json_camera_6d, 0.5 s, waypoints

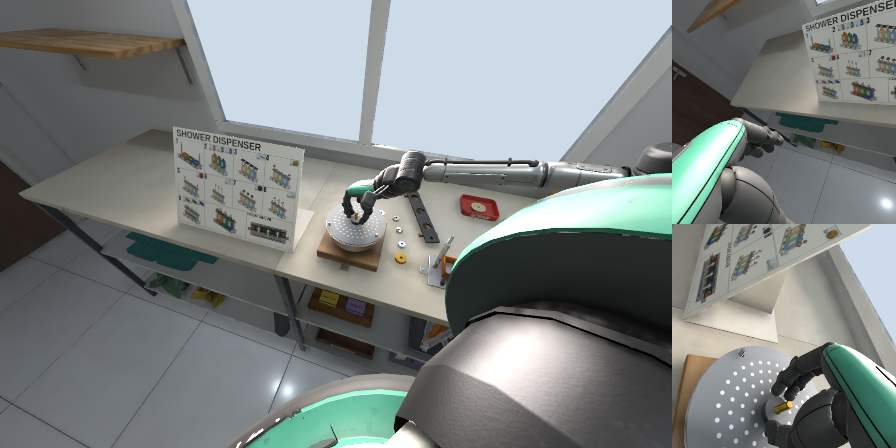R 57 -21 628, -4 67 74, -69 -55 47, 25, tips 15 27 124, 24 66 126, 7 69 125, -10 43 56, -22 42 51. L -363 17 202, -2 69 73, 53 62 -58, 96, tips 15 12 123, 21 -106 124, 4 -106 125, -13 -107 122, -28 -104 102. Base. Head -32 45. Camera 555, 2 -69 -72
{"right": {"position": [0.057, -0.021, 0.628], "rotation": [-0.719, 0.495, -0.489, -0.694, -0.549, 0.465], "gripper": 0.025, "thumb": [0.015, 0.027, 0.124], "index": [0.024, 0.066, 0.126], "middle": [0.007, 0.069, 0.125], "ring": [-0.010, 0.043, 0.056], "little": [-0.022, 0.042, 0.051]}, "left": {"position": [-0.363, 0.017, 0.202], "rotation": [0.849, -0.374, 0.374, 0.528, 0.621, -0.579], "gripper": 0.096, "thumb": [0.015, 0.012, 0.123], "index": [0.021, -0.106, 0.124], "middle": [0.004, -0.106, 0.125], "ring": [-0.013, -0.107, 0.122], "little": [-0.028, -0.104, 0.102]}, "base": [0.000, 0.000, 0.000], "head": [-0.557, 0.785]}

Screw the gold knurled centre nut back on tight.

{"right": {"position": [0.082, -0.044, 0.585], "rotation": [-0.806, 0.415, -0.422, -0.591, -0.608, 0.530], "gripper": 0.044, "thumb": [0.015, 0.018, 0.124], "index": [0.024, 0.077, 0.126], "middle": [0.007, 0.076, 0.125], "ring": [-0.010, 0.040, 0.062], "little": [-0.021, 0.038, 0.056]}, "left": {"position": [-0.363, 0.017, 0.202], "rotation": [0.849, -0.374, 0.374, 0.528, 0.622, -0.578], "gripper": 0.096, "thumb": [0.015, 0.012, 0.123], "index": [0.021, -0.106, 0.124], "middle": [0.004, -0.106, 0.125], "ring": [-0.013, -0.107, 0.122], "little": [-0.028, -0.104, 0.102]}, "base": [0.000, 0.000, 0.000], "head": [-0.557, 0.784]}
